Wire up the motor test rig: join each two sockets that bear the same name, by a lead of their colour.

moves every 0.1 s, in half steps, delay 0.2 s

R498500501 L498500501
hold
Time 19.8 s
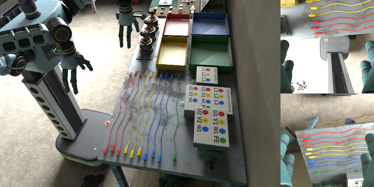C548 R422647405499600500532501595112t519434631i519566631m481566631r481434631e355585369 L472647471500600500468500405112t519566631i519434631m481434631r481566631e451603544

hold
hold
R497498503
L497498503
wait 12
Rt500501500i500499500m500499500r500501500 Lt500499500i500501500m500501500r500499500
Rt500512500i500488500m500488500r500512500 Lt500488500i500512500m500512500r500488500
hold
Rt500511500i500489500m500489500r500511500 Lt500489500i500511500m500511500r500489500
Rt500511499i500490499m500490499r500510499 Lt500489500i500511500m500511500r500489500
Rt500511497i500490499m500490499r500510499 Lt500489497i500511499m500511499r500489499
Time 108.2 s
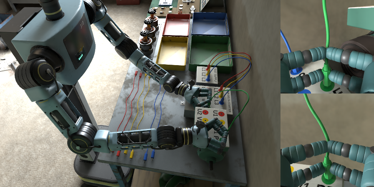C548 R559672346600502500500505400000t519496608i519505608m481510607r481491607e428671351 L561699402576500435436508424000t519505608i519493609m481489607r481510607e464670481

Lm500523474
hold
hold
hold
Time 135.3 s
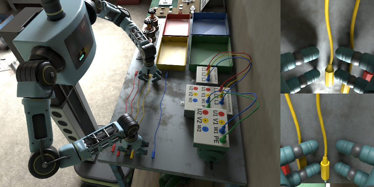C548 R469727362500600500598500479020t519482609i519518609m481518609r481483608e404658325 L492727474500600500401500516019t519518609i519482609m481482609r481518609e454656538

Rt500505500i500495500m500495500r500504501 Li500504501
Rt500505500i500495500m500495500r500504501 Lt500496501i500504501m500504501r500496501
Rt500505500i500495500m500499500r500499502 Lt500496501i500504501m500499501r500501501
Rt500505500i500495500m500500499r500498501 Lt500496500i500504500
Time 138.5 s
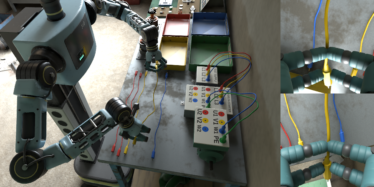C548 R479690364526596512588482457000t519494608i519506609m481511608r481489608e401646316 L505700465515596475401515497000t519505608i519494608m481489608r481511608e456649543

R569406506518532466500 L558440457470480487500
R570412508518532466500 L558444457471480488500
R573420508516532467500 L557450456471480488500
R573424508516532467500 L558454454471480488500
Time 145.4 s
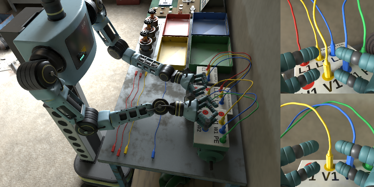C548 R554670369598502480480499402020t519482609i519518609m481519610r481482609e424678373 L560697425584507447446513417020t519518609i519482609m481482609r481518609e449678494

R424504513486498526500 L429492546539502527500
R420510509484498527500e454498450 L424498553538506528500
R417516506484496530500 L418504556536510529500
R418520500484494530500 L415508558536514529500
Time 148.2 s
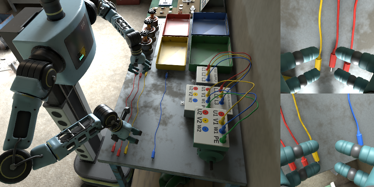C548 R466707368527596512588481457020t519482609i519518609m481518609r481482609e392642315 L479715478508599486401510511020t519518609i519482609m481482609r481518609e434649550

R434540513483474529500 L468516515515510508500
R435538514486480523500 L472514511514508507500
R447530512490488516500 L478510508
R458522510 L484508506
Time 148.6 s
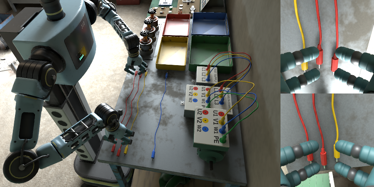C548 R454714370507600504597494475020t519482609i519518609m481518609r481482609e394647318 L473718481502600496402503519020t519518609i519482609m481482609r481518609e434650549

R476512505
R487506503
hold
hold
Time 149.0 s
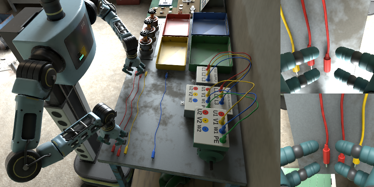C548 R446719371500600500598500480020t519482609i519518609m481518609r481482609e393649319 L470719482500600500402501521020t519518609i519482609m481482609r481518609e434651549

hold
R500514500 L498514504
R500528500 L500526506501500502500
R500536500 L497534505
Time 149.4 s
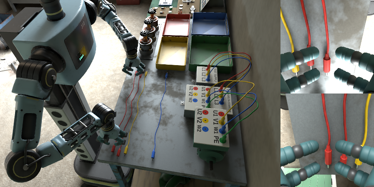C548 R446719372500600500598500480020t519482609i519518609m481518609r481482609e393649319 L470719482500600500402501521020t519518609i519482609m481482609r481518609e434651549

R498534501 L497532503
R496528501 L494528502
R496524501 L491524502
R496514501 L494516502
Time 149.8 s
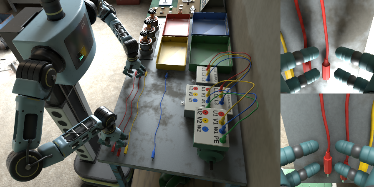C548 R446726372500600500598500480020t519482609i519518609m481518609r481482609e392652321 L469725483500600500402500521020t519518609i519482609m481482609r481518609e433653548

L496508501
hold
Rt500505500i500495500m500495500r500505500 Lt500495500i500505500m500504501r500495500
hold
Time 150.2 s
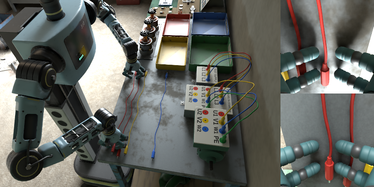C548 R446727372500600500598500480019t519482609i519518609m481518609r481482609e392653321 L469727483500600500402500521019t519518609i519482609m481482608r481518609e432653547

R500502500t500505500r500505500 Lt500495500i500505500m500504501r500495500
Rt500505500i500495500m500495500r500505500 Lt500495500i500505500m500504501r500495500
Rt500505500i500495500m500500501r500500501 Lt500495500i500505500m500499501r500499500
Rt500505500r500499500 Lt500495500i500505500r500501500
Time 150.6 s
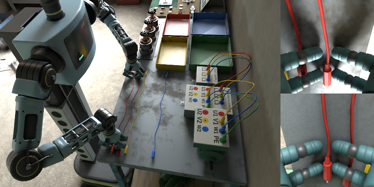C548 R446727372500600500598500480010t519488609i519513609m481514609r481487609e392653321 L468727483500600500402500521009t519512609i519487609m481487608r481514609e432653547

Rt500505500i500495500m500501500r500499500 Lt500495500i500505500r500501500
Rt500505500i500495500 Lt500495500i500505500
Rt500505500i500495500 Lt500495500i500505500
Rt500502500i500499500 Lt500499500i500501500r500499500
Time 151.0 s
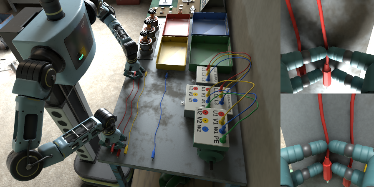C548 R446727372500600500598500480000t519494609i519509609m481514609r481486609e392653321 L469727483500600500402500521000t519506609i519492609m481486608r481514609e432653547

Rt500502498i500496497m500495498r500504498 Lt500497497i500505496m500504498r500495497
Rt500505495i500492494m500491495r500508495 Lt500495495i500509493m500508495r500491495
R500502500t500506494i500489492m500489493r500511493 L500502500t500493494i500511492m500510494r500490493
R498494501t500506495m500491494 L498494501r500491494
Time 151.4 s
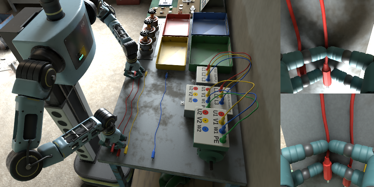C548 R446727372500600500598500480000t519494609i519509609m481513609r481487609e392652321 L469727483500600500402500521000t519506609i519492609m481487608r481512608e432653547

R498484501r500509494 L498484501i500510493
R499464498 L498466501
R499452498 L498454501
R499462498 L499462498
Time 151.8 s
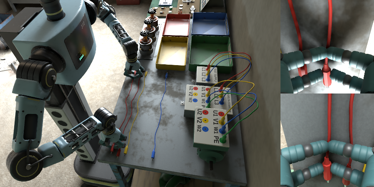C548 R446726372500600500598500480000t519495608i519508609m481511608r481488608e392652321 L469726483500600500402500521000t519506609i519493609m481488608r481511608e432652548

R498480501 L497478500
hold
hold
hold
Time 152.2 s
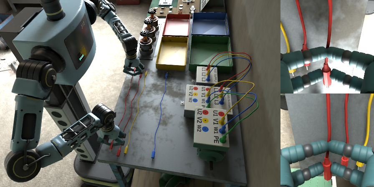C548 R446720372500600500598500480000t519495608i519508609m481511608r481488608e392650319 L469720483500600500402500521000t519506609i519493609m481488608r481511608e433650549

R514484504502502499500 L511488498499498498500
R532466509503504495500t500508494i500487490m500488491r500513491 L524472495495496497500t500491493i500513489m500512492r500488491
R557440514508510488500t500509492i500485488m500487489r500514489 L542454490486492493500t500490492i500515487m500513490r500487489
R574424518513516481500 L556442485479486489500
R585412518517520477500m500486489 L566436482474482486500m500513490
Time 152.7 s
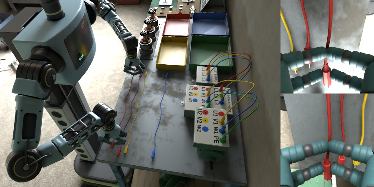C548 R448718372501600501598499479000t519495608i519508609m481511608r481488608e393650320 L470718483500600499402501520000t519505609i519493609m481488607r481511608e434650549

R590410517517522474500 L571434475471480485500
R590408517517522474500 L574434472473480487500
R590408514517524474500m500487490 L577436470473480487500e514504495
R591408513519526473500 L580440467473480487500e516514488
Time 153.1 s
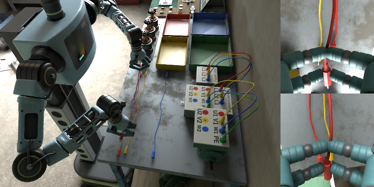C548 R462704376513599509594490468000t519495608i519507608m481511608r481488608e398652320 L481708480508599486401510510000t519505608i519493609m481488607r481511608e436646552

R593410512517528471500 L580442464473478487500
R591414510517530471500 L581444461473478487500
R590416509517532471500 L581448461473478487500
R586420507517532471500 L579452460473478487500
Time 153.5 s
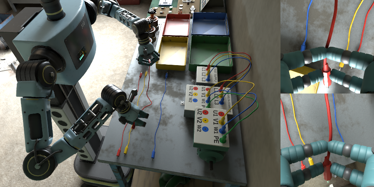C548 R479688378530594516586480453000t519495608i519507608m481511608r481488608e405656323 L496697474518594472402517495000t519505608i519493609m481488607r481511608e439648550

R583424507516534470500 L576456460474478486500
R580428507515534471500 L574460460475478487500
R579432505515534471500 L572462461475478487500
R575438504513534473500e553508528 L572466461477478489500
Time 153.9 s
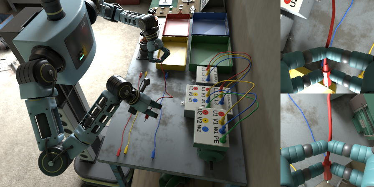C548 R495674380548586518571474435000t519495608i519507608m481511608r481488608e415659328 L510688467529587461405522479000t519505608i519493609m481488607r481511608e443654544

R574442502512536471500 L569470461478478487500
R572446503512536471500 L566474460478478487500
R571448502511536470500 L564474460477478486500
R571452502511534470500 L564478460476478484500
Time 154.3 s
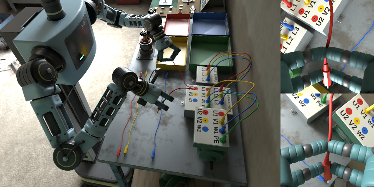C548 R511661381566574512549469418000t519495608i519507608m481511608r481488608e426662334 L525682460542578453411525462000t519505608i519493609m481488607r481511608e450662535

R571456502511534470500 L564480460476478484500
R572460501512532468500 L565486459474478483500
R574464499512530465500 L567488458474478480500
R575470498511528464500 L565492456473476478500
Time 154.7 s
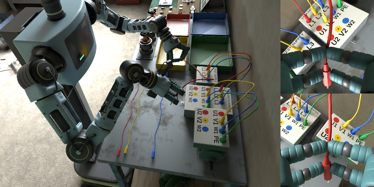C548 R524652381579561501526469408000t519495608i519507608m481511608r481488608e434663342 L537678453554567449419526447000t519505608i519493609m481488607r481511608e453667527

R575474495511524461500e519508531 L565494456472476477500
R574482494514518461500e512508526 L562502456469476477500
R573490492514512461500e504510523 L559508459468478475500
R570500492517506461500e497514524 L555514460468478472500
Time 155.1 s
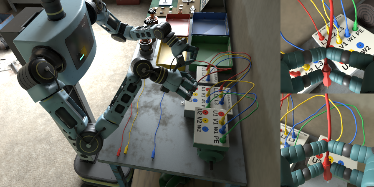C548 R538647381589544492504474404000t519495608i519507608m481511608r481488608e438664348 L550676445568551448430525433000t519505608i519493609m481488607r481511608e453672516

R566510490517502461500e491516524 L551520464468480472500
R562522489518500463500e487520525 L542528466468480472500
R556532488518500463500e486522533 L537534470466480474500
R550544488521504463500e487528549 L529540472466480474500
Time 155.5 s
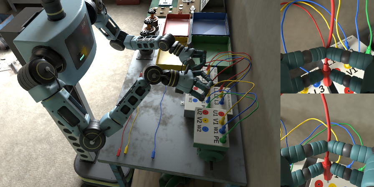C548 R550646379596527491496483402000t519495608i519507608m481511608r481488608e438666351 L560677439580533449441521422000t519505608i519493609m481488607r481511608e452676506

R545552487521508466500e488530571 L524544476468480475500
R539562490519508473500 L515550481474482480500
R535568491513508481500 L510552484481486487500
R523562493 L504544489489492494500
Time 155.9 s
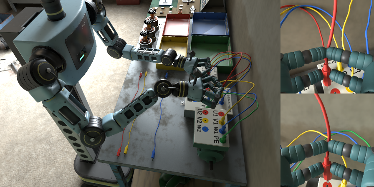C548 R560651377599508491491497400000t519495608i519507608m481511608r481488608e436670358 L566682435588510454453512412000t519505608i519493609m481488607r481511608e448679493

R513548497 L499532493
R504528499 L499518498
hold
hold
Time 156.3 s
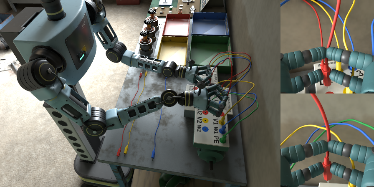C548 R565662376599500488488503401000t519495608i519507608m481511608r481488608e435673371 L568691433591501459459507409000t519505608i519493609m481488607r481511608e448678486

L497498500
hold
R497500500
hold
R499506498502500499500 L497504500
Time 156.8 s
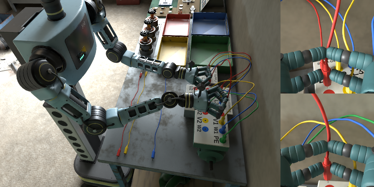C548 R565663376599500488488503401000t519495608i519507608m481511608r481488608e435673371 L568691432591501459460507409000t519505608i519493609m481488607r481511608e449678486

R497518497 L499514498502500499500
R497526497 L499522498
R497526497 L499524498
R497522500 L497520500
R497518500 L497518500
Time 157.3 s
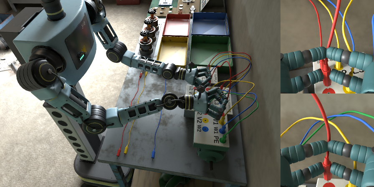C548 R565666375599500488488504401000t519495608i519507608m481511608r481488608e435673373 L568693432591501460460508409000t519505608i519493609m481488607r481511608e449678486

R498514501e502500511 L498516501
R497512500e502500509 L498514501
R497508500e501500507 L498510501
Re502500506
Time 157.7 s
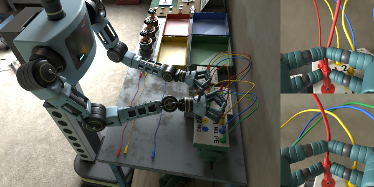C548 R565670375599500488488504401000t519495608i519507608m481511608r481488608e434674376 L568697432591501459460508409000t519505608i519493609m481488607r481511608e450678485

hold
hold
hold
R502508499t500514487i500480480m500481482r500520481 L500508500t500487487i500520479m500519482r500481482
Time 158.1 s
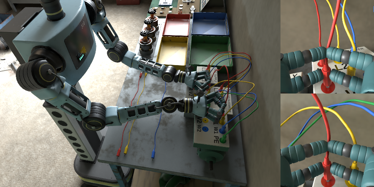C548 R565670375599500488488504401000t519495608i519507608m481511608r481488608e434674377 L568698432591501459460508409000t519505608i519493609m481488607r481511608e451677485

R502514499t500517482i500477472m500477474r500524474 L500514500t500483482i500524471m500523475r500477474
R503520497i500476471r500524473 L502520499
R503522497m500477474 L502524499i500524470m500523475
R504524499500502500500t500517482e504496526 L502524499
R504528499 L503528500
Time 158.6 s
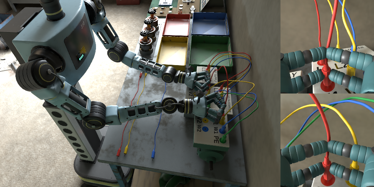C548 R565672375599499488488504401000t519495608i519507608m481510607r481489608e435674379 L568699432591500459460508409000t519505608i519494609m481489607r481510607e452677485

L504528499
R504520499 Lr500478475
hold
hold
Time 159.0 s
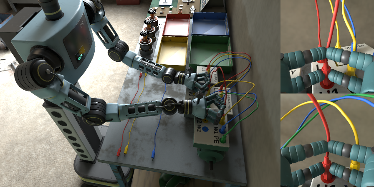C548 R565673375599499487487504401000t519495608i519507608m481510607r481490608e435673382 L568701432591500460460508409000t519505608i519494609m481489607r481509607e453676485

hold
R507508496i500477472m500478476r500522476 L506510498
R507500496 L504502499i500523471m500522476
Rt500511488i500482481m500483484r500517484 L504500499t500489488i500518480m500518483r500483483
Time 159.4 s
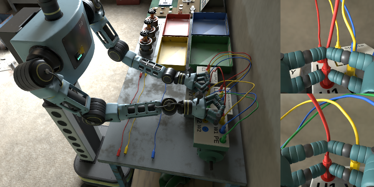C548 R565674375599499487487503401000t519495608i519507608m481510607r481490607e435673381 L568701432591500460460508409000t519505608i519494609m481489607r481509607e453676485

R506500498t500498497i500497495m500496496r500504496 Lt500502497i500503494m500505496r500496496
Rt500488501i500510501m500507502r500493502 L504500499t500512501i500490500m500494502r500508502
Rt500487502i500512502m500508503r500491503 Lt500513502i500487501m500492503r500509502
Rt500489502i500512502m500509503r500491503 Lt500512502i500487502m500492503r500509502
